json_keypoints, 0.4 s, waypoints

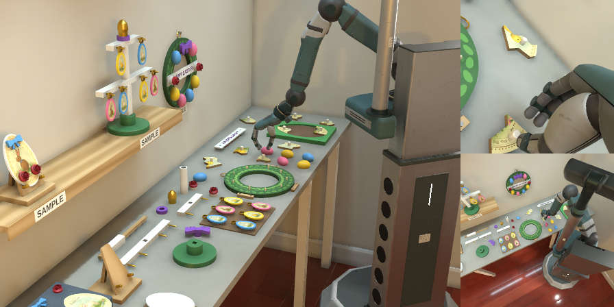R 333 425 60, 0 0 -100, 57 82 0, 19, tips 15 30 124, 23 64 125, 7 64 126. Base. Camera -1917 1357 1046, 87 -31 -39, -33 -94 1
{"arm": {"points": [332.8, 425.2, 179.9, 321.6, 409.2, 60.0, 343.4, 441.0, 59.9], "thumb": [15.4, 30.0, 124.1], "index": [23.4, 63.5, 125.2], "middle": [6.6, 63.6, 125.5]}, "base": [0.0, 0.0, 0.000]}

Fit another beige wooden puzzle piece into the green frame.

{"arm": {"points": [332.2, 424.2, 149.8, 321.2, 408.6, 29.8, 343.0, 440.3, 29.8], "thumb": [15.4, 29.9, 124.2], "index": [24.2, 63.9, 125.2], "middle": [6.6, 63.7, 125.7]}}
